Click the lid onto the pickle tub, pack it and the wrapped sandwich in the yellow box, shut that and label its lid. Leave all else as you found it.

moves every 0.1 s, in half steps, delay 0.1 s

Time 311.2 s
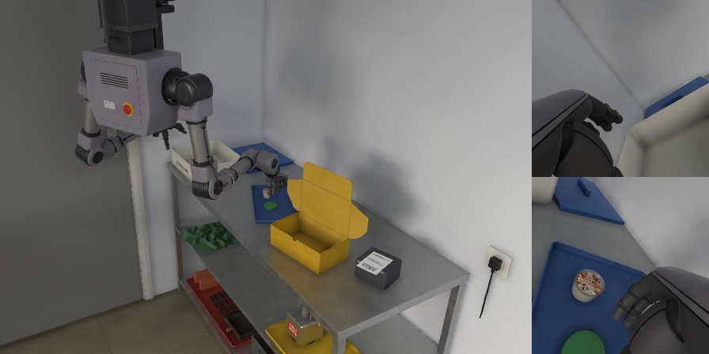C525 R513731721501600502537498593036t515519624i523571625m505570624r488541559l473538554e453685636 L391707801534587537441550437096t515512623i526395624m505394625r484394622l460398603e324683696

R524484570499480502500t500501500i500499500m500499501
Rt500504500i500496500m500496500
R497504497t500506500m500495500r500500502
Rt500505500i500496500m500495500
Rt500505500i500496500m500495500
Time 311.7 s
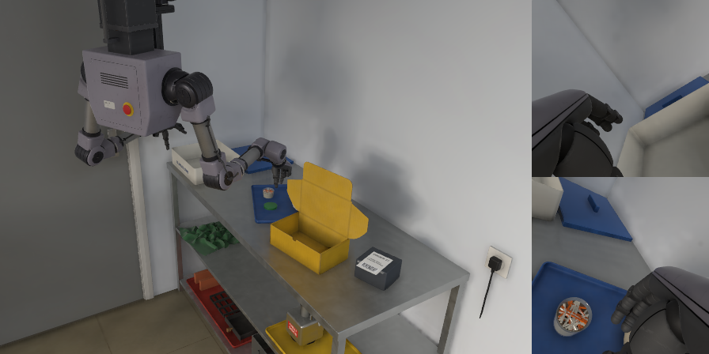C525 R516729730500600501529499596028t515523624i522567625m505566625r489540566l473538560e458683645 L391707801534587537441550437096t515512623i526395624m505394625r484394622l460398603e324683696

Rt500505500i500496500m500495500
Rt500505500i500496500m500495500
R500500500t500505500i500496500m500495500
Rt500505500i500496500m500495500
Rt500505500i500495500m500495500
